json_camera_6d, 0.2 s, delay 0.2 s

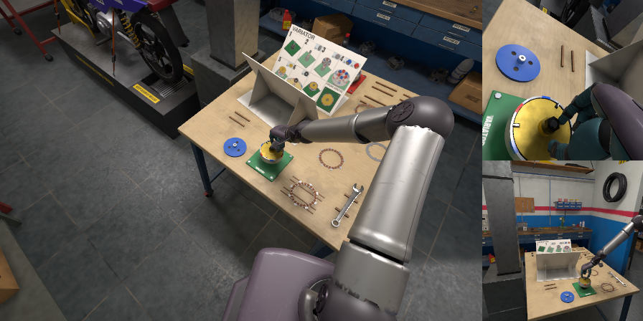R 146 -60 985, 0 53 85, -49 -74 46, 12, tips 15 28 125, 15 67 126, 7 43 74, -10 40 66, -21 39 60. Base. Camera 913, 0 -53 -85
{"arm": {"position": [0.146, -0.060, 0.985], "rotation": [-0.869, 0.417, -0.265, -0.494, -0.736, 0.464], "gripper": 0.012, "thumb": [0.015, 0.028, 0.125], "index": [0.015, 0.067, 0.126], "middle": [0.007, 0.043, 0.074], "ring": [-0.010, 0.040, 0.066], "little": [-0.021, 0.039, 0.060]}, "base": [0.000, 0.000, 0.000]}

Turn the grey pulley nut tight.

{"arm": {"position": [0.118, -0.055, 0.981], "rotation": [-0.870, 0.416, -0.265, -0.493, -0.736, 0.464], "gripper": 0.012, "thumb": [0.015, 0.028, 0.125], "index": [0.015, 0.065, 0.125], "middle": [0.006, 0.043, 0.074], "ring": [-0.010, 0.040, 0.066], "little": [-0.021, 0.039, 0.060]}, "base": [0.000, 0.000, 0.000]}
